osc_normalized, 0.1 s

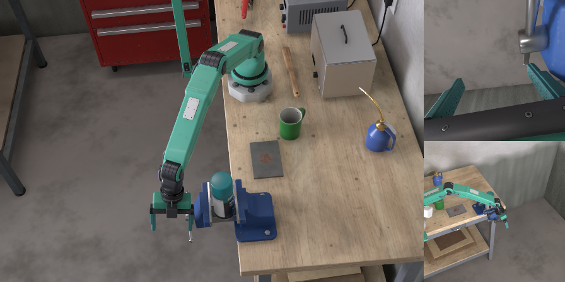R 611 -301 67, 28 -14 -95, 4 99 -13, 100. Camera 1437 -114 1564, -61 -2 -80, 6 100 -7

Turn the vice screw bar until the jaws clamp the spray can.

[-0.084, 0.003, 0.058, -0.030, -0.053, -0.013, -0.82]
